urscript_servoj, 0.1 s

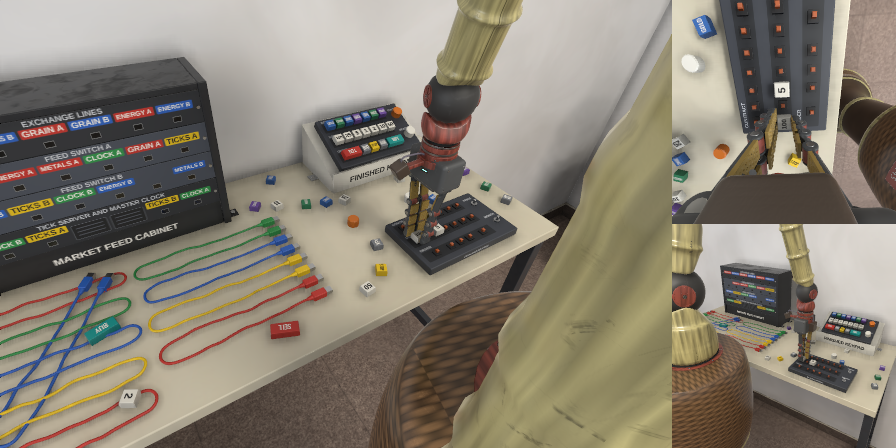R joints 10 12 43 105 1 19 65, 457 -76 54, 0 0 -100, -97 -24 0, 21. Torso joints 303. Base. Camera -57 274 570, 72 -24 -65, -29 -96 3
servoj([0.1827, 0.2013, 0.7588, 1.8377, 0.0149, 0.3397, 1.1344])
rq_move(214)
set_torso([0.303])
set_base([0.000, 0.000, 0.0000])

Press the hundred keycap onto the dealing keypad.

servoj([0.1797, 0.2260, 0.7735, 1.8255, 0.0081, 0.3152, 1.1427])
rq_move(225)
set_base([0.000, 0.000, -0.0001])
